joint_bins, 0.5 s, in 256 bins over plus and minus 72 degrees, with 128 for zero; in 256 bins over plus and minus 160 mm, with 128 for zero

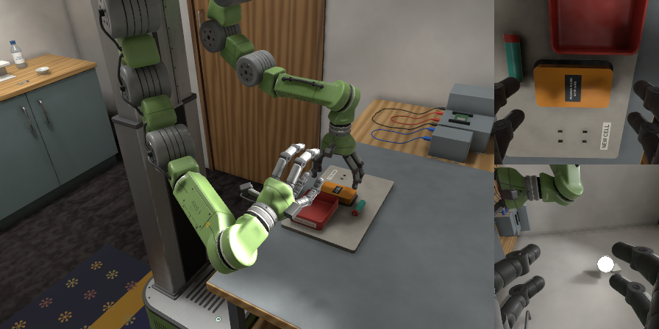R joints 27 3 29 49 -132 140 32, 501 -138 296, 15 96 24, -3 -24 97, 69, tips 18 -43 147, 18 42 147, -18 42 147, -18 -42 147. L joints -9 -27 74 44 36 -112 46, 456 147 86, 0 -1 -100, -100 0 0, 110, tips 18 63 147, 18 -63 147, -18 -63 147, -18 63 147. Torso joints 759. Base. Camera 809 -791 750, -50 69 -53, 83 55 -6

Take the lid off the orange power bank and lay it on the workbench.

128 128 128 128 128 128 128 140 128 128 128 128 128 128 128 128 128 128 128 128 129 136 114 123 120 143 121 219 128 128 128 128 128 128 128 128 128 128 128 128 128 128 128 128
